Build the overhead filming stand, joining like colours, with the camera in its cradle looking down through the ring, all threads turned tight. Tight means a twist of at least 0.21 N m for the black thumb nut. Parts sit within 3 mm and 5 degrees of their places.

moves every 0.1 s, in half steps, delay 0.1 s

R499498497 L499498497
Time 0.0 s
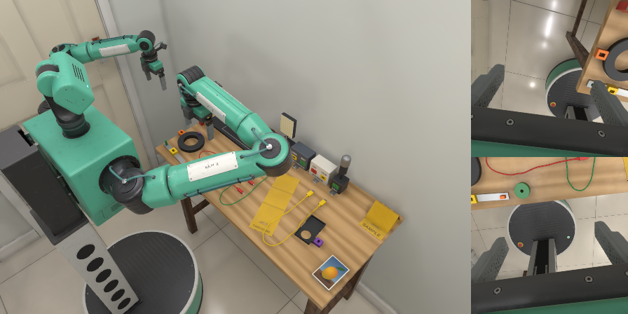C547 R460708478500600500571500430110e519667407 L397733589499600500572500431110e306691582

B504501497
B516503490
B530505482
B539507477
B542508475
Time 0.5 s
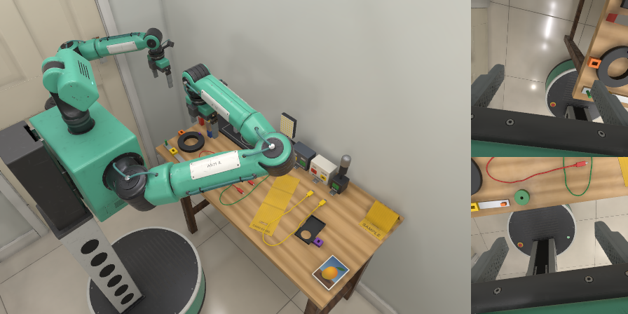C547 R467708481501600500569500427110e522667409 L408733595500600500569500428110e314691590

B537507478
B526504484
B511502492
R493496489
hold
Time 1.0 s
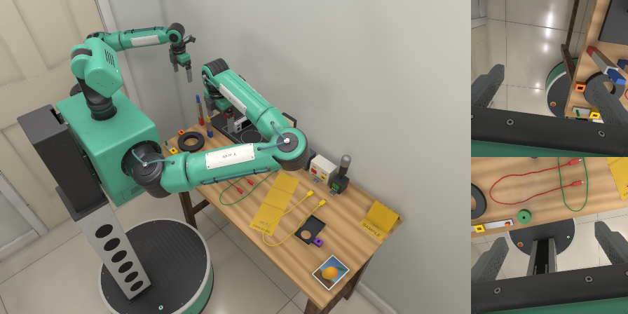C547 R478708487500600499564500423110e530667411 L427733604499600500565500424110e334691606

hold
hold
hold
hold
hold
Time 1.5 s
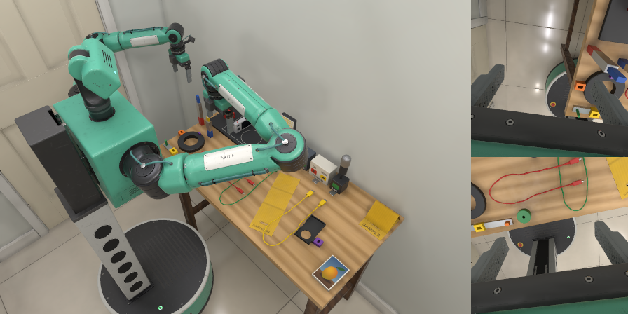C547 R478709487500600499564500423110e530667411 L426733604499600500565500424110e335691606

hold
hold
hold
R499490497e500494500 L499490497e504492501
R499474497e500478500 L499474497e504478501
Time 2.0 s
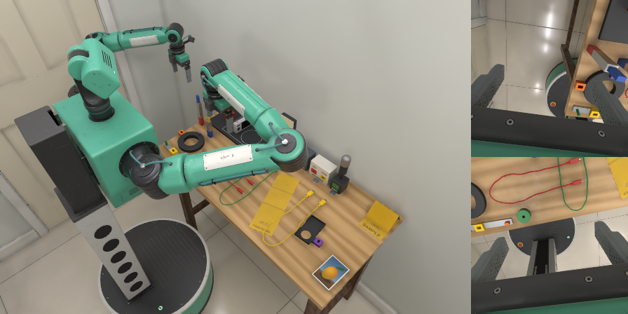C547 R478708487500600499564499423110e530667411 L426733604499600500565500424110e335691606

R499460497e501466503 L499458497e504466501
R499450497e501458503 L499448497e506458502
R499448497e499454502 L499446497e506454502
R499456497e500460500 L499456497e504458501
R499462497e502466501 L501462498e504462501
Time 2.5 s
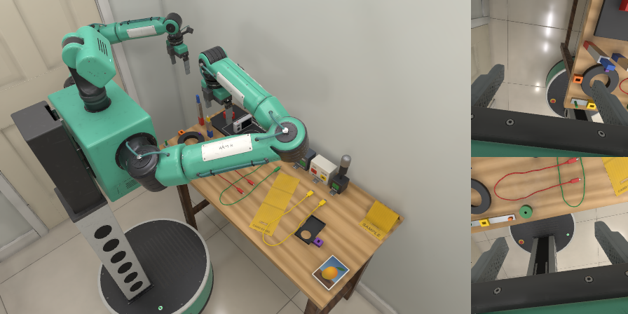C547 R478696487500600500564500423110e530657411 L426721604499600500565500424110e335681606

R499464497e502466501 L501464498e504464501
R499474497e502468501 L499472497e504466501
hold
L499498497
R501498498
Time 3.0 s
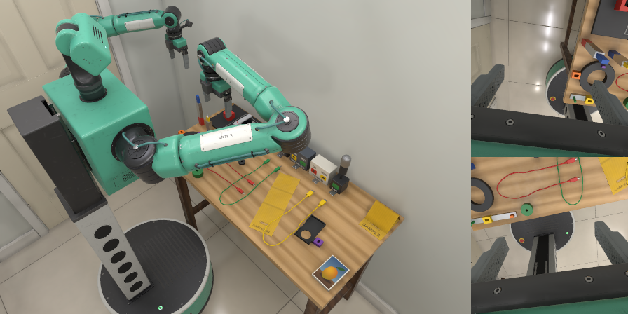C547 R478690487500600500564499423110e530649411 L426715604499600500565500424110e334672606

R501496498
hold
R499502502500500500496 L503500492500500500492
R503516516 L510510484
R505534534500500500492 L518526473500502500482
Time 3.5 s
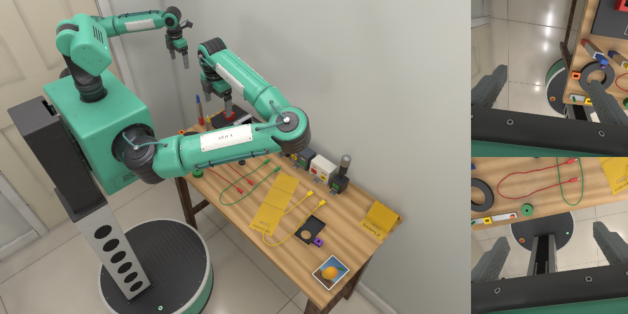C547 R478691488500600499564499423106e530649412 L427715603499600500565500424102e335673606

R510552555 L530542458
R513566569500500500492 L538554448500502500480
R513574575 L545560442501504498500
R512576577503500499491e499538561 L546560438501504498490
R514576579e494536564 L543558439
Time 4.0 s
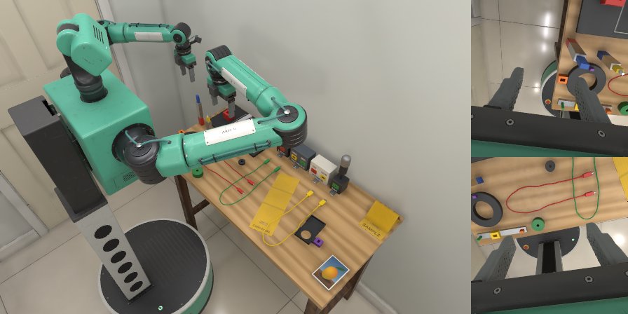C547 R481708505500600499564499423082e531657425 L437729591500600500563500422056e344677608

R514576579503502499492e491538565 L537552445500502500500e555520501
R514576578 L528540457500504500500
R514574579502500501491 L519524471
R512574579 L507510486
R512574577503500499492
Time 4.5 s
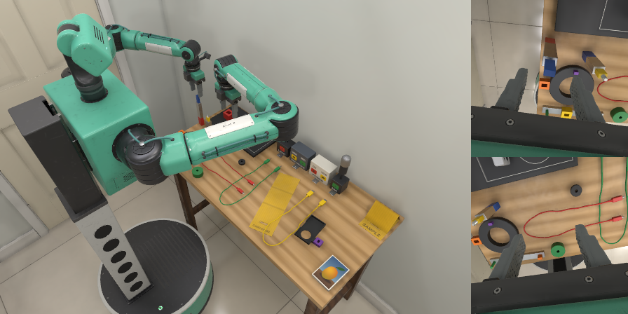C547 R485729528499600499564500423064e528668443 L445741580499600500561500421055e356682608

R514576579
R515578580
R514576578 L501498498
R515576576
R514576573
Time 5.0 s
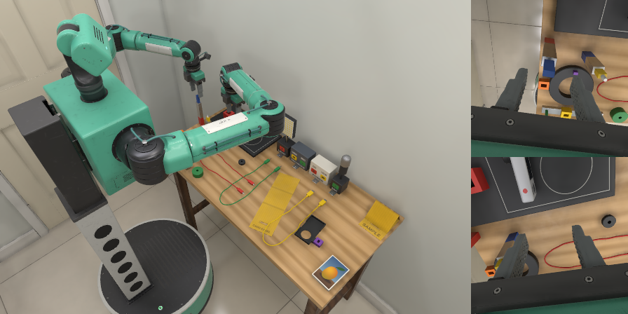C547 R489751550500600500564500423056e520680461 L445741580500600500561500421055e357683608

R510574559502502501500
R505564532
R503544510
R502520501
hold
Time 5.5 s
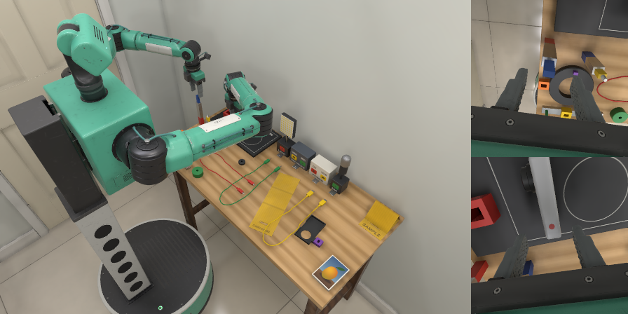C547 R491768560499600500563500422056e512691471 L445741580500600500561500421055e357683608

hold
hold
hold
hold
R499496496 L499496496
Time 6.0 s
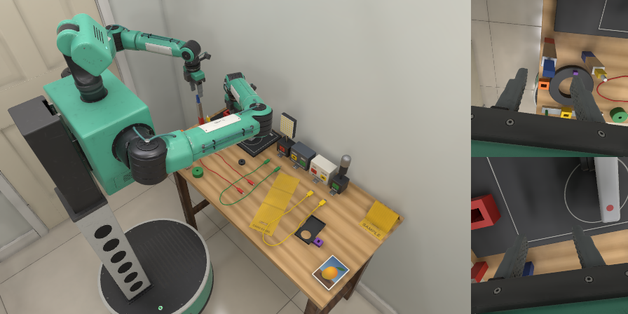C547 R491768561500600500563500423056e511692472 L445741580500600500561500421055e357683608

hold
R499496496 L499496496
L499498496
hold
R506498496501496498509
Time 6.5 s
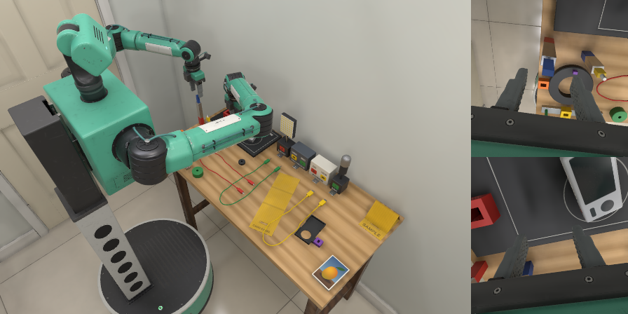C547 R491767560500600500563500423056e512691471 L445741579500600500561500421055e357683608

R525496490506488494500
R547496481513478488520
R573494474519466483500
R581496472519460482500
R566502477516468485500
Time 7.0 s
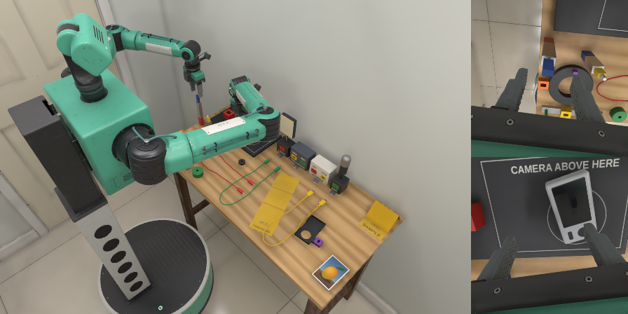C547 R503767557508599512578501437084e517689464 L445741579500600500561500421055e357683608

R540506485510480489500
R516504491506490496500
hold
R499498497500500500500
hold
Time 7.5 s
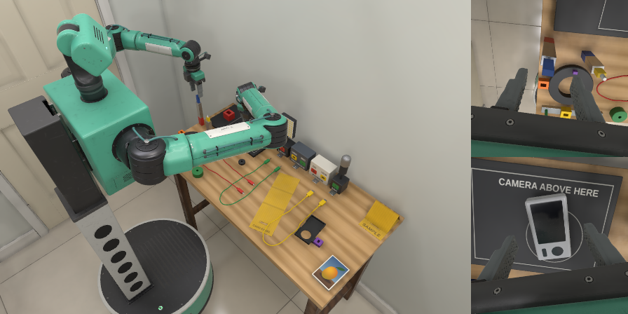C547 R510768554512597520586500449084e522689455 L445741579500600500561500421055e357683608

R499502497500502500500 L499504497
R499518497500506500500 L500524500
R497532497500508500500 L499548502
R497540497 L500572500
R497544497 L501584498
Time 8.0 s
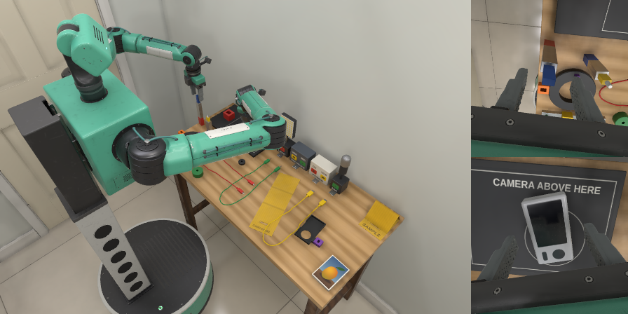C547 R510773554513597519584500445084e521691456 L445749580500600500561500421055e357685607

R499540497 L501568498e510526495
R501530496 L499544497e505514498
R499514496 L499520497
R499502497 L499504497
hold
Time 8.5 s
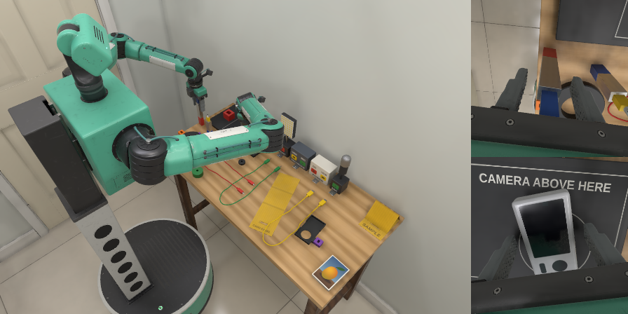C547 R510781554513597519584500445084e520696457 L445762580500600500561500421055e358691606

R501498498500500500460 L499498497500500500460
R501498498500500500460 L499498497500500500460
R499498497500500500460 L499498497500500500460
R499498497501500498460 L499498497500500500490
R499498497501500498490 L499498497500500500490
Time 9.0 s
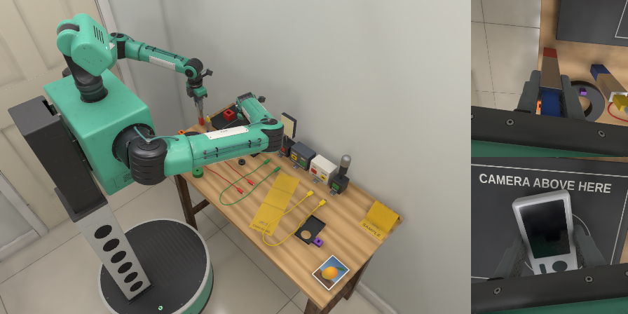C547 R510781554513597519584499445057e520696457 L445762580500600500561500421024e358691606

R499498497500500500490 L499498497502500501490
R499498497500500500490
hold
L501498498
hold
hold
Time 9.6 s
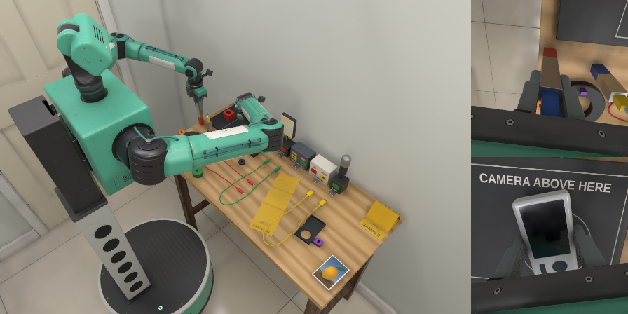C547 R510781554514597519584499445057e520696457 L445762580499600500561501421024e358691606

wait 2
R499476496 L499474497
R502450490502504501500 L503448497
R507428464499516502500 L527428501501498498500
R509418433499530504500 L559422509501496498500
R514416416498538506500 L589442513500494500500e581478493
